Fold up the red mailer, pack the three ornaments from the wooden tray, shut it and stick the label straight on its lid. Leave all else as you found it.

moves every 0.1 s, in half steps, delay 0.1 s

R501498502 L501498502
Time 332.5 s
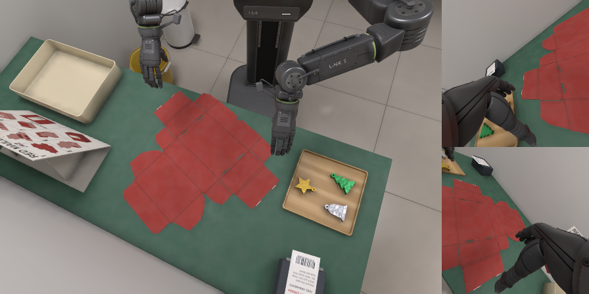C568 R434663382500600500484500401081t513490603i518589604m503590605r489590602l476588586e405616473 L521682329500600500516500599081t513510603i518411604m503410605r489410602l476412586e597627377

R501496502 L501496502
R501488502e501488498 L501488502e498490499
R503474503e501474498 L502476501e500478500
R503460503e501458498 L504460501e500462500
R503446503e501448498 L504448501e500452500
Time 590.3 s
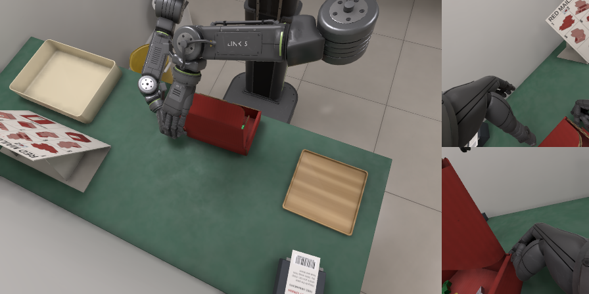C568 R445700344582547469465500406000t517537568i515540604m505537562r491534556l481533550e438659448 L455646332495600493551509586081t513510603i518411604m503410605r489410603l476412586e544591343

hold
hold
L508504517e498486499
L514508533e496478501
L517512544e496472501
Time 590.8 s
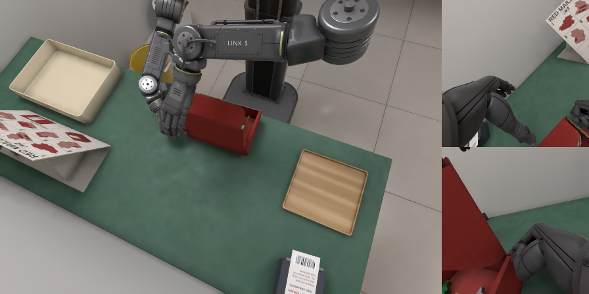C568 R445700344582547469465500406000t517537568i515540604m505537562r491534556l481533550e438659448 L455646332495600493551509586081t513510603i518411604m503410605r489410603l476412586e544591343

L520514549e493468502
L520516549e486464504
L521518550e488462505
L521518550e486462506
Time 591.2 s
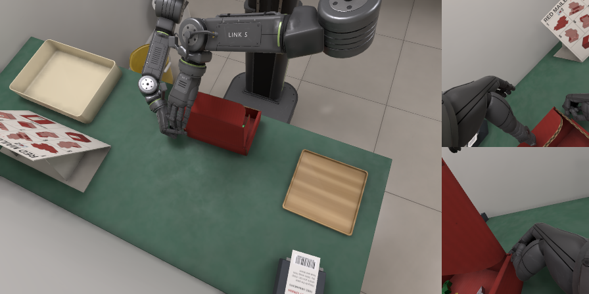C568 R445700344582547469465499406000t517537568i515540604m505537562r491534556l481533550e438659448 L458648339495600492551509586081t513510603i518411604m503410605r489410603l476412586e543586344

L520516547e486466506
L515510535t500501500e486476506
hold
hold
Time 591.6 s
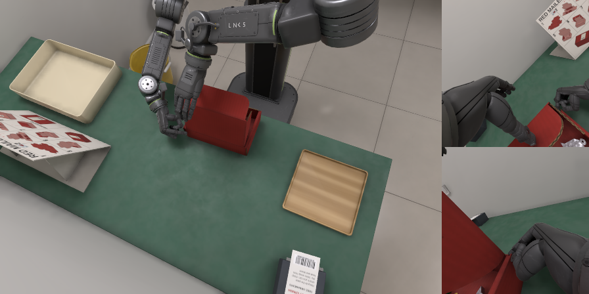C568 R445700344582547469465500406000t517537568i515540604m505537562r491534556l481533550e438659448 L460651346495600492551509586081t512510603i518411604m503410605r489410603l476412586e541580345

hold
hold
L507512519
L514526533
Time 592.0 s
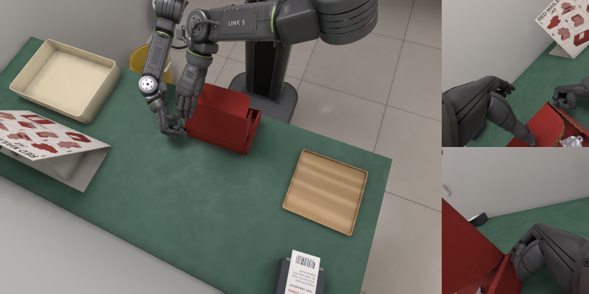C568 R445700344582547469465500406000t517537568i515540604m505537562r491534556l481533550e438659448 L461651347495600493551509586081t513511603i518411604m503410605r489410603l476412586e540579345

L519538545
L518546547
L517552542
L515558535498500501500e482538503
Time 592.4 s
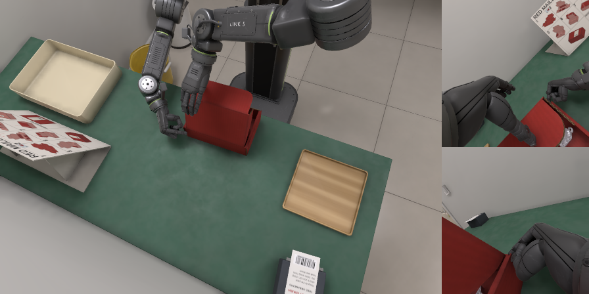C568 R445700344582547469465499406000t517537568i515540604m505537562r491534556l481533550e438659448 L463657353495600493551509586081t512511603i518411604m503410605r489410603l476412586e539583345

L514560531t501500500e480536505
L511564526496500501500
L510566524495500503500
R502500501 L509568519493500504500t500496501
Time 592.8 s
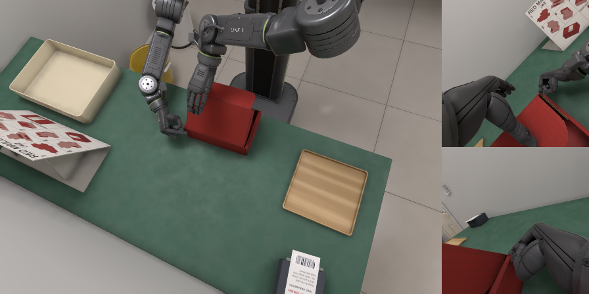C568 R445699344582547469465499406000t517537568i515540604m505537562r491534556l481533550e438660448 L465666358495600491551510586081t513515602i518411604m503410605r489410603l476412586e536589345

L508566517490500506500t500494502
Ri499500500 L506564514488500507500t500493502
L505560512488500507500t500491503e484548512
L506556510487500509500t501490503e484546514
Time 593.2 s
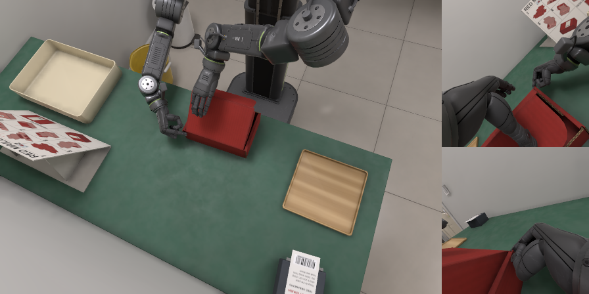C568 R445699344582547469465499406000t517537568i514543605m505537562r491534556l481533550e438660448 L466676361493599487550515585081t512515601i518411604m503410605r489410603l476412586e534597347

L505554505488500507500
Ri500496499 L503550503490500507500t502489503
Ri501496499 L501536502t502489503
Ri501495498 L502520501t502488503
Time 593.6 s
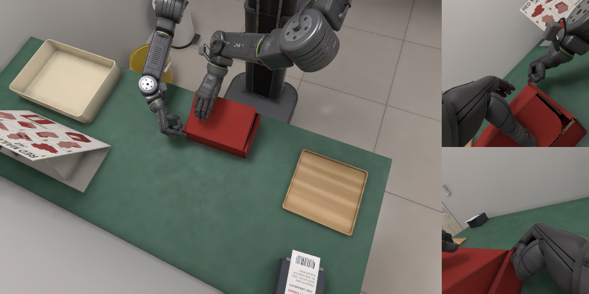C568 R445699344582547469465499406000t517537568i514543606m505537562r491534556l481533550e438659448 L467684362489598482550521584081t512512602i518411604m503410605r489410603l476412586e532604349

Ri501494498
Lt503491502
Ri501492497 Lt503493502
Ri501495498 Lt503495501
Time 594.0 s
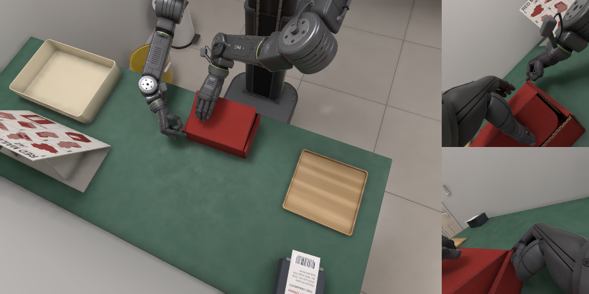C568 R445700344582547469465499406000t517537568i514543605m505537562r491534556l481533550e438659448 L467686362489598481550522584081t512509603i518411604m503410605r489410603l476412586e531606350

Ri501494498 Lt503496501
Ri501493498 Lt503497500
hold
hold
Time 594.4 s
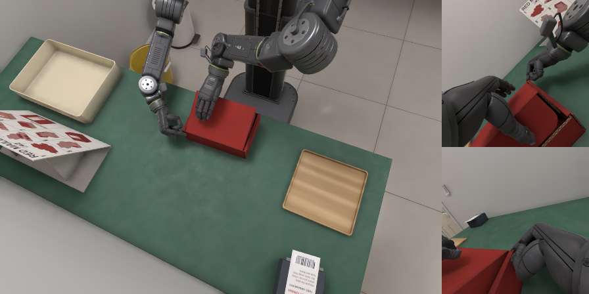C568 R445700344582547469465499406000t517537568i514542605m505537562r491534556l481533550e438659448 L467686362489598481550522584081t512509603i518411604m503410605r489410603l476412586e531606350

hold
hold
Ri501493498 L499498498
hold
hold
Ri501493497
Ri501492497
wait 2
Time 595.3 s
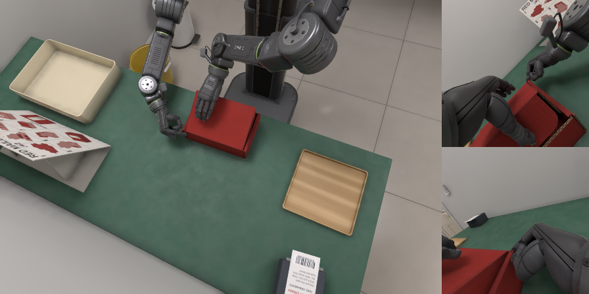C568 R445700344582547469465499406000t517537568i514541605m505537562r491534556l481533550e438659448 L467686362489598481550522584081t513510602i518411604m503410605r489410603l476412586e531606350

hold
hold
Ri501492497
hold
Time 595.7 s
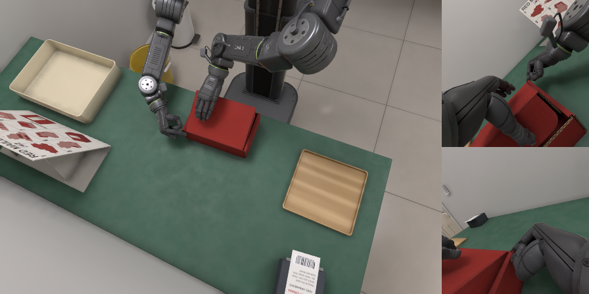C568 R445700344582547469465499406000t517537568i514541605m505537562r491534556l481533550e438659448 L467686362489598481550522584081t513510602i518411604m503410605r489410603l476412586e531606350

hold
hold
hold
hold
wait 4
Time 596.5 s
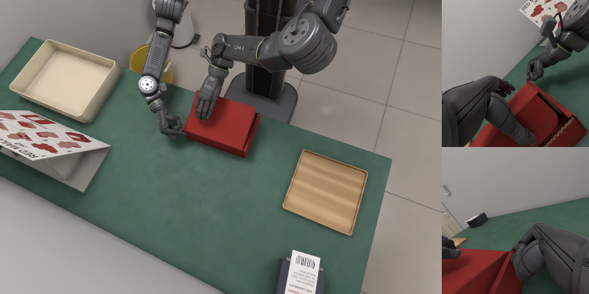C568 R445700344582547469465499406000t517537568i514540604m505537562r491534556l481533550e438659448 L467686362489598481550522584081t513510602i518411604m503410605r489410603l476412586e531606350

L502504494500502500500
L504508495502504499500e516508496
Ri501494498 L505514495507504496500e520512495
L505516497510502494500e522518496
L502520499515502492500
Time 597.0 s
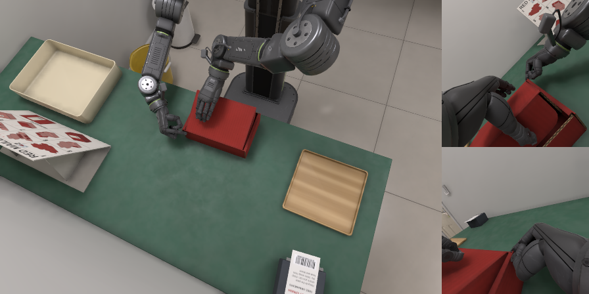C568 R445700344582547469465499406000t517537568i515539604m505537562r491534556l481533550e438659448 L467688362490598484552519583081t514510602i518411604m503410605r489410603l476412586e533607349

L502520501518500488500t500497501
Ri501495498 L503518505523500486500t499497501
L504514507525500484500
Ri501496498 L506512510523500486500t498496501
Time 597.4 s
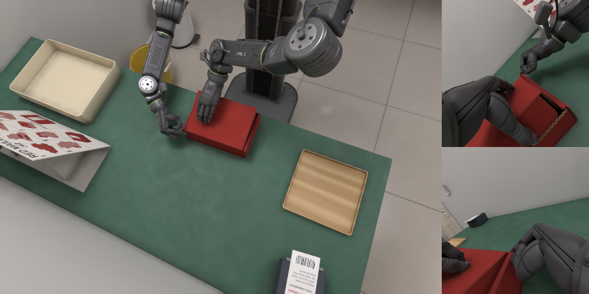C568 R445700344582547469465499406000t517537567i515539604m505537562r491534556l481533550e438659448 L468690363496600494553507585081t515511602i518409604m503408605r489410603l476412586e535609349

L507516512520500487500i500503501m501504501
Ri501495498 L507518512515500492500m501505501
Ri500498499 L507518512i500503501m501507502
L506516510
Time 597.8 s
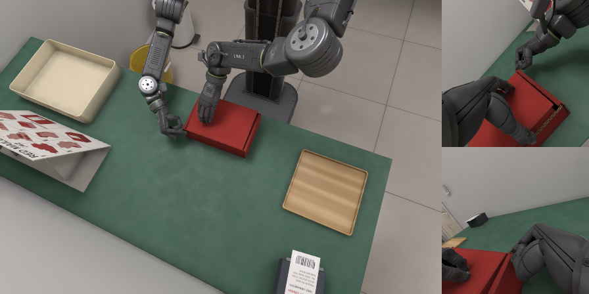C568 R445700344582547469465500406000t517537567i515537603m505537562r491534556l481533550e438659448 L468692365502600502553497585081t513509603i518410604m503406604r489410603l476412586e535609349

Ri499502501 Lt499500500m501508502
Ri499503501 Lt500503500i500499500
Ri499504501 Lm501508502
Ri500501500 Lm501509502
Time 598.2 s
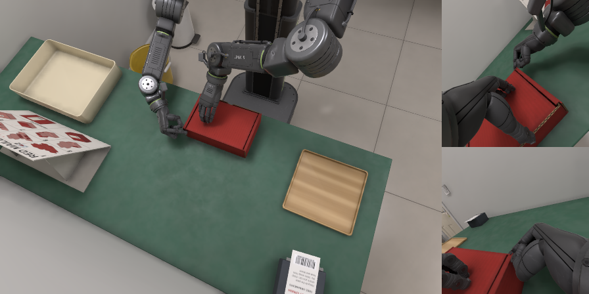C568 R446700344582547469465499406000t517537568i515538604m505537562r491534556l481533550e438659448 L469694365502600503553496585081t513509603i518411604m503407604r489410603l476412586e535610349

Ri500501501 L503504503
R500498500500502500500 L503500503m501510502
R487494494500506500500 L503486503m501510503e499484496
R473488492500510500500i500502501 L506466502m500511503
R449476502500510500500 L523446492497502503500
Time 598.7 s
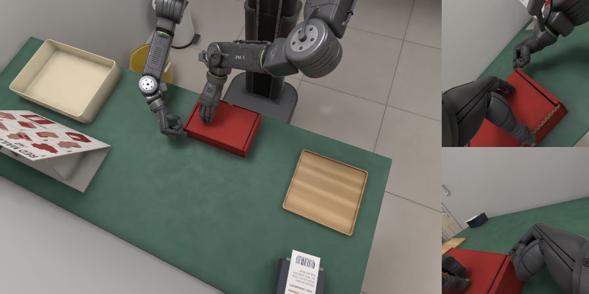C568 R445700344582547468464500407000t517537568i515539604m505537562r491534556l481533550e438659448 L469693366502600503553496585081t513510603i518411604m504412606r489410603l476412586e535609349

R434464519499506502500 L545430481490502506500m499496499
R439454533499500512500 L570422472485504510500m500493498e573444469
R454448539499492525500 L589422463480504513500m500493498e594440468
R469446543499488535500 L603438450479506515500e613448474
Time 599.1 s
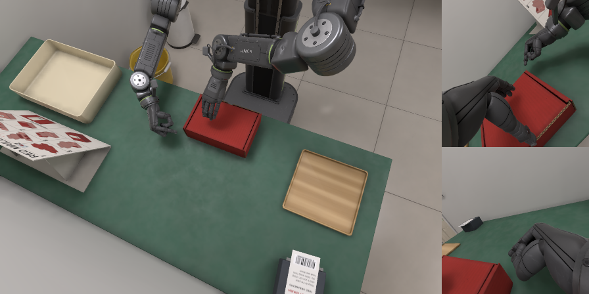C568 R436695345580548465460499408000t517537568i515541605m505537562r491534556l481533550e434658451 L474684363500600500554500584081t513510603i518411604m503414606r489410603l476412586e541603345

R481444545499484541500 L613458438480506513500e628458482
R488444544500484546500 L617476431482506514500e647478493
R490444545499482548500 L620486428482504512500e671506511
R490444545499482548500 L620488428482504512500e697526532
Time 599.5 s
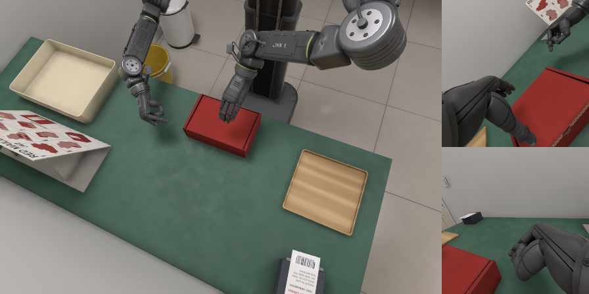C568 R431687352571564470468491406000t517537568i515541605m505537562r491534556l481533550e426655459 L490676354492599489556514582081t513510603i518411604m503410605r489410603l476412586e560595342

R491444545497482547500 L620490426482504512500e702536557
R497448541496480545500 L620490426482504512500e694534577
R502456536493476542500 L623490424480504511500e679518589
R511468526488470534500 L625490425480504513500e653500593
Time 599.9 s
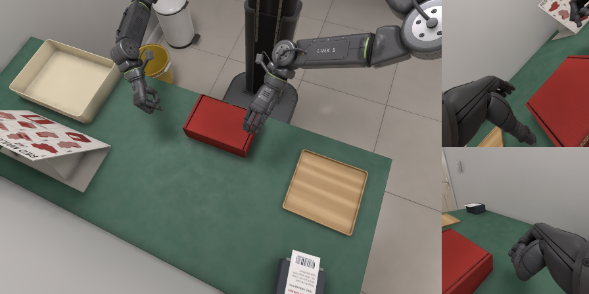C568 R429679359554580475480483403000t517537568i515541605m505537562r491534556l481533550e419650467 L508674342485597481557525578081t513510603i518411604m503410605r489410603l476412586e591600348

R522476517484466529500 L623490422480506513500
R530484512480462526500 L621490424482506514500
R533486509478460525500 L614490428484506512500
R533486509479460523500 L585494449488504507500
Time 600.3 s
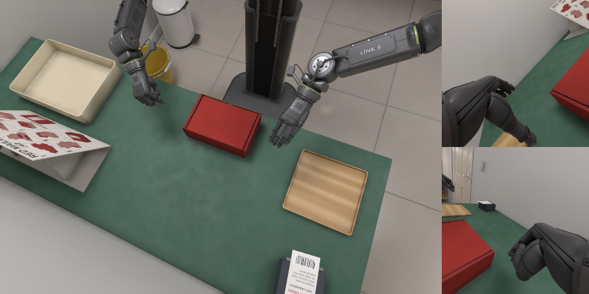C568 R431675363543587477501474403000t517537568i515541605m505537562r491534556l481533550e416647469 L526672329477593471557537574081t513510603i518411604m504410605r489410603l476412586e613599362

R533486509479460523500 L551496473
R533486509477460523500
R533488509477460523500
R532488511477460523500
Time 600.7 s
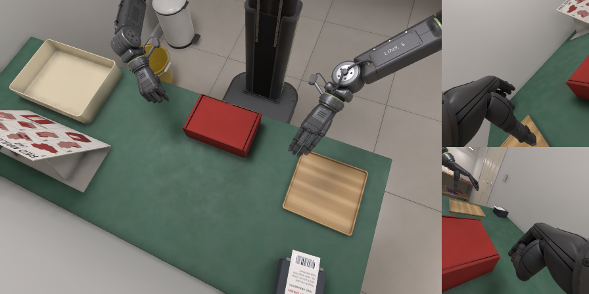C568 R436673364536590475525465410000t517537568i515541605m505537562r491534556l481533550e414646469 L537672322473591467557542570081t513510603i518411604m503410605r489410603l476412586e620598369

R534488512479460523500
R534486512479460523500
R533488509480462521500
R523490506485472517500
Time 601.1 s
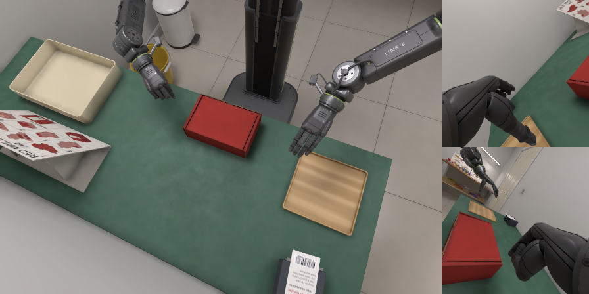C568 R441672365530591472549460422000t517537568i515541605m505537562r491534556l481533550e414645468 L537672322474591467557542570081t513510603i518411604m503410605r489410603l476412586e621598370

L499500502
R505498504
hold
hold
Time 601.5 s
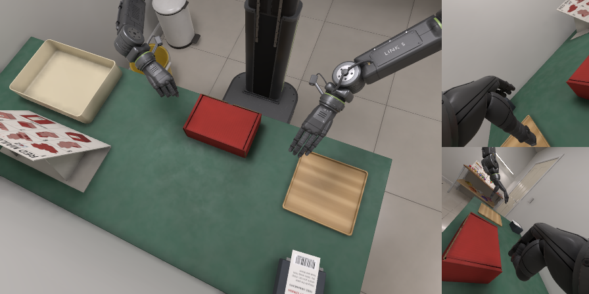C568 R444671365527591469560459431000t517537568i515541605m505537562r491534556l481533550e413645467 L537672322474591467557542571081t513510603i518411604m503410605r489410603l476412586e620598370

hold
hold
R499498502
hold
L499498504
hold
hold
L499498502
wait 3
R499498502 Lr500507501l500501501
Li501500500m501500500r500531497l501517506
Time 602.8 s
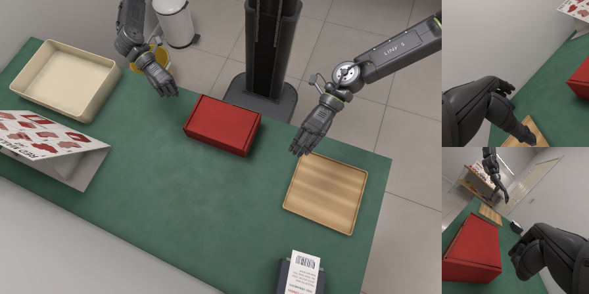C568 R444670365527591469561459432000t517537568i515541605m505537562r491534556l481533550e413645467 L537672322474591467557542571081t513510603i518411604m503410605r489410603l476412586e620598370

Li502500500r502553476l505544499
Lm502500500r502545458l506553476
Lm501500500r502524458l504536461
Lr501505475
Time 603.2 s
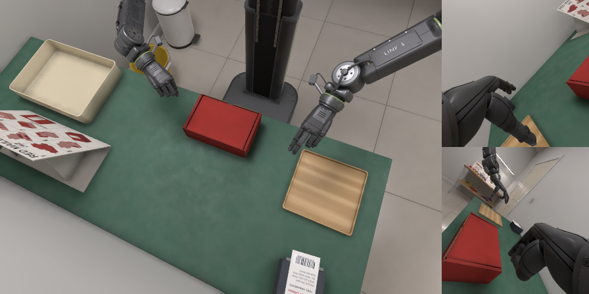C568 R444670365527591469561459432000t517537568i515541605m505537562r491534556l481533550e413645467 L537672322474591467557542571081t513510603i520412605m505410605r491465572l481464576e620598370

Ll500500484
Lr500500498l501500497
Lr500500499l501500498
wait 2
Ll500500499
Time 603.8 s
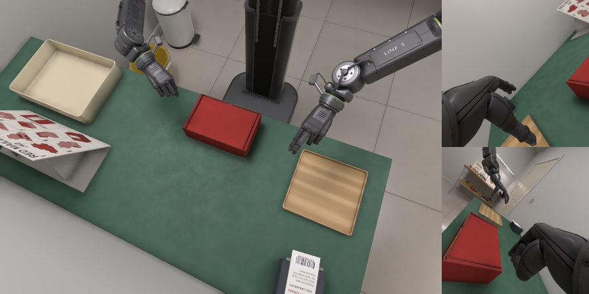C568 R444670365527591469561459432000t517537568i515541605m505537562r491534556l481533550e413645467 L537672322474591467557542571081t513510603i520412605m505410605r492466556l482468551e620598370

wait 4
R499500504
R498500508 L498500506 B501501500
R495500511 L495500511 B503503500
R493498517 L493500517 B505505500
R492500521 L492500521 B506507500
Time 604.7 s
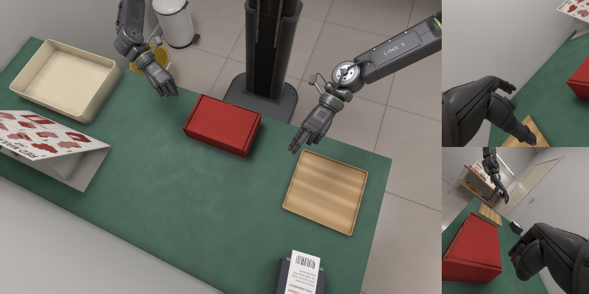C568 R444670365527591469561459432000t517537568i515541605m505537562r491534556l481533550e413645467 L537672322474591467557542570081t513510603i520412605m505410605r492466556l482468551e621598369

R491500526 L489500526 B508509501
R489498532 L487498532 B509510501
R486498536 L486498536 B510511500
R483500539 L483498539 B510511500
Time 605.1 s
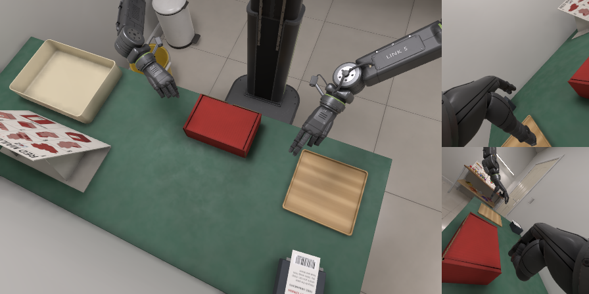C568 R445670364527591469561459432000t517537568i515541605m505537562r491534556l481533550e414643466 L537672321474591467557542571081t513510603i520412605m505410605r492466556l482468551e622598364

R484500541 L483500539 B510511501
R485498539 L483500539 B510510501
R485498537 L485500537 B509510500
R486500534 L486498534e490504491 B508509500
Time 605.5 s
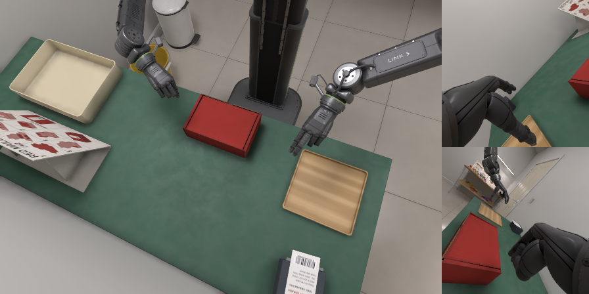C568 R444670364527591469561459432000t517537568i515541605m505537562r491534556l481533550e416641466 L537672321474591467557542571081t513510603i520412605m505410605r492466556l482468551e624599358

R489500530 L488498528e490504491 B507507500
R492500523 L490498522e491500489 B505505500
R493500517 L493500519 B503504500
hold
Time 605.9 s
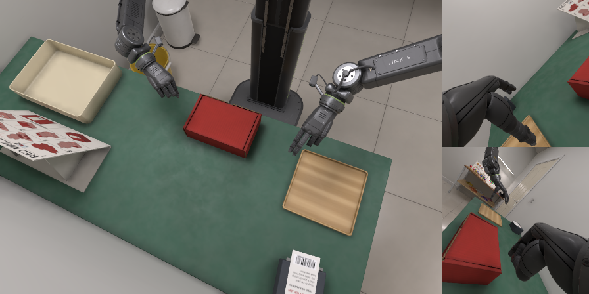C568 R444670365527591469561459432000t517537568i515541605m505537562r491534556l481533550e417638466 L537672321474591467557542571081t513510603i520412605m505410605r492466556l482468551e625600353

R498498508
L499498504
hold
hold
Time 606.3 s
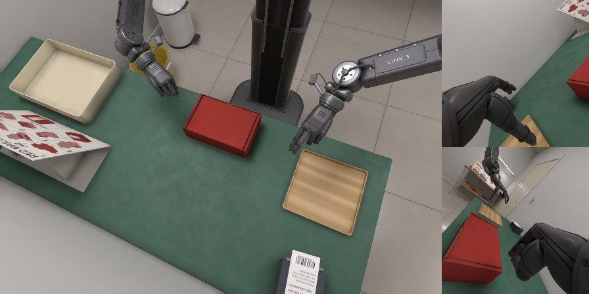C568 R444670365527591469561459432000t517537568i515541605m505537562r491534556l481533550e417638467 L537672322474591467557542571081t513510603i520412605m505410605r492466556l482468551e625600352

hold
hold
hold
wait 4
R501496502e494508498 L501498502e505508505
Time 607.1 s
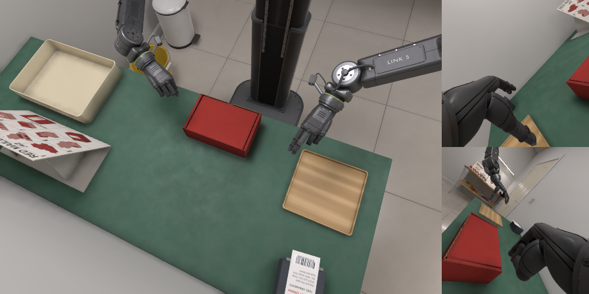C568 R444670365527591469561459432000t517537568i515541605m505537562r491534556l481533550e417638467 L537672322474591467557542571081t513510603i520412605m505410605r492466556l482468551e625600352

Re490514499 L501496502e510514509
Re486522498 Le515522514
R499498502e484526498 Le516526517
Re484530498 L499498502e516530517
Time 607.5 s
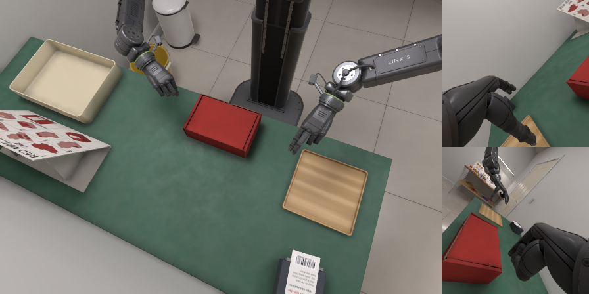C568 R444670365527591469561459432000t517537568i515541605m505537562r491534556l481533550e416639467 L537672322474591467557542571081t513510603i520412605m505410605r492466556l482468551e626602353

Re484530498 Le516532517
Re487528496 L499500502e514530516
R501500502e490522497 Le513526514
Re492516498
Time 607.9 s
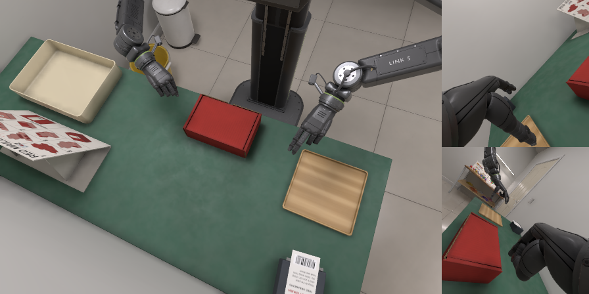C568 R444670365527591469561460432000t517537568i515541605m505537562r491534556l481533550e413644467 L537672322474591467557542571081t513510603i520412605m505410605r492466556l482468551e629606356

hold
hold
hold
hold
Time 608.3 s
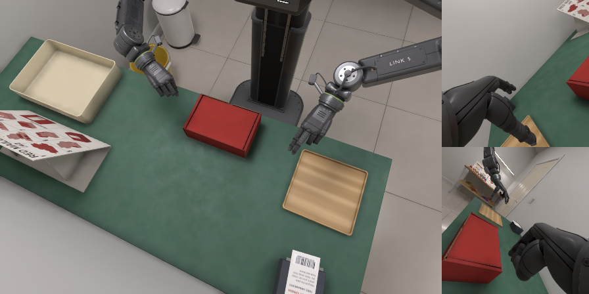C568 R444670365527591469561459432000t517537568i515541605m505537562r491534556l481533550e412646467 L537672322474591467557542571081t513510603i520412605m505410605r492466556l482468551e630609357

hold
hold
L502500501
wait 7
L502496463495494503500t500493501i500502500m500503500
L505494422493490504500t500488501i500508500m500508500
L506492390490484506500t500485501i500512500m500512500
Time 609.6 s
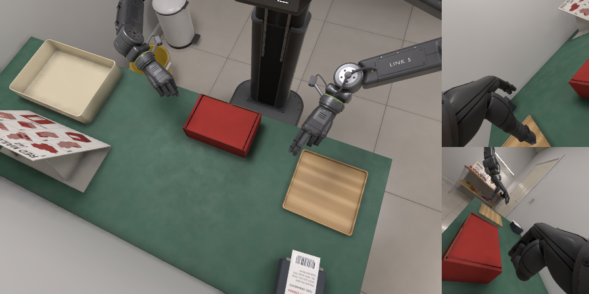C568 R444670366527591469561459432000t517537568i515541605m505537562r491534556l481533550e412646467 L537672319474590466555543571081t513507604i520414605m505412605r492466556l482468551e630609357

L508492376488482505500t499487500m500512500
L507490371488482507500t499487500i500509500m500512500e467498462
L509490370486482506500t500486500i500512500m500512500e465500461
L509490372486482506500t500491500i500512500m500512500e458500457
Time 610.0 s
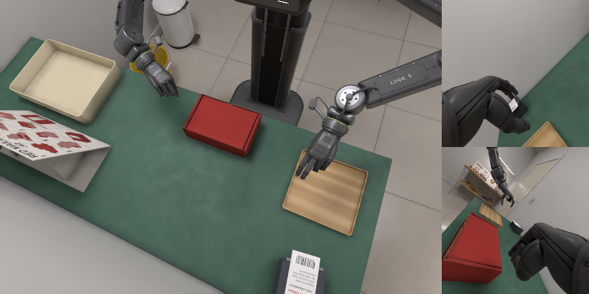C568 R444670365527591469561459432000t517537568i515541605m505537562r491534556l481533550e412646467 L538671299474587459548549573050t512490604i520427605m505427605r492466556l482468551e626609352

L509490370486482506500t500495500i500511500m500512500
L507490369488482507500t500497500i500505500m500505500
L507490369488482507500t500497500i500504500m500505500
L507490371486480506500m500502500
